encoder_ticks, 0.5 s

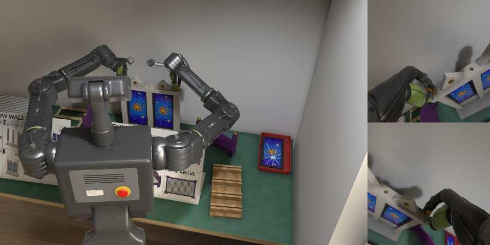R joints 76 42 -57 94 44 -92 54, 598 -251 352, 7 -2 -100, 96 -27 7, 7, tips 16 34 124, 23 55 125, 6 58 125, -10 42 59, -22 40 54. L joints 95 10 -85 60 67 -63 39, 665 -6 353, 8 -3 -100, -96 27 -8, 6, tips 15 -36 124, 23 -56 124, 7 -60 125, -10 -43 56, -22 -42 51. Torso joints 467. Base. Camera -905 -167 1385, 77 -6 -64, -7 -100 1
2907,2521,1404,3118,2550,1006,2667,7,16,34,124,23,55,125,6,58,125,-10,42,59,-22,40,54,3126,2162,1075,2734,2807,1335,2497,6,15,-36,124,23,-56,124,7,-60,125,-10,-43,56,-22,-42,51,467,0,0,2048

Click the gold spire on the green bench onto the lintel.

2911,2520,1405,3117,2557,995,2663,17,16,28,124,23,61,125,6,64,125,-10,42,58,-22,40,53,3128,2158,1079,2726,2815,1325,2489,15,15,-31,124,24,-61,125,8,-65,125,-10,-43,56,-21,-42,52,466,0,0,2048
